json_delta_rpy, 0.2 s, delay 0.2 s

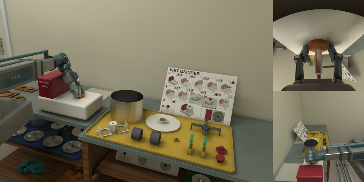R 235 559 118, 51 -11 -85, 21 98 0, 56. Base. Camera 722 -640 654, -11 92 -37, 99 14 5

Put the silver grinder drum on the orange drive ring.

{"arm": {"grip": 0.77}}
